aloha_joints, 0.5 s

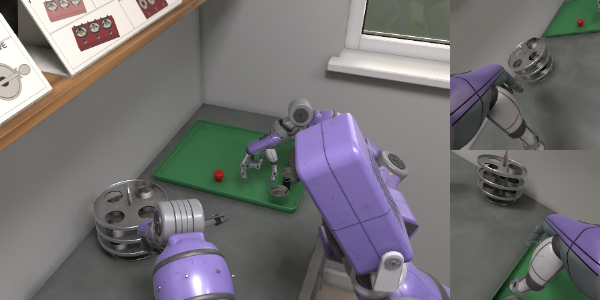R joints 148 128 -83 113 103 -83 1, 277 -509 101, 5 25 -97, 99 -16 1, 43, tips 15 7 125, 15 86 125, 7 43 74, -10 40 66. L joints 140 18 -71 89 95 -77 16, 506 -84 226, 0 0 -100, -51 86 -1, 65, tips 15 8 124, 15 -100 126, 6 -44 74, -10 -40 66. Torso joints 305. Base. Camera 411 592 952, -3 -82 -57, -100 4 0
[2.436, 0.316, -1.243, 1.557, 1.657, -1.348, 0.281, 0.68, 0.015, 0.008, 0.124, 0.015, -0.100, 0.126, 0.006, -0.044, 0.074, -0.010, -0.040, 0.066, 2.586, 2.237, -1.448, 1.980, 1.793, -1.449, 0.014, 0.44, 0.015, 0.007, 0.125, 0.015, 0.086, 0.125, 0.007, 0.043, 0.074, -0.010, 0.040, 0.066, 0.305, 0.000, 0.000, 0.000]

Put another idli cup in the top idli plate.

[2.437, 0.315, -1.242, 1.556, 1.657, -1.349, 0.281, 0.68, 0.015, 0.009, 0.124, 0.015, -0.102, 0.126, 0.006, -0.044, 0.074, -0.010, -0.040, 0.066, 2.587, 2.385, -1.428, 1.917, 1.869, -1.539, -0.238, 0.44, 0.015, 0.007, 0.125, 0.015, 0.087, 0.125, 0.007, 0.043, 0.074, -0.010, 0.040, 0.066, 0.305, 0.000, 0.000, 0.000]
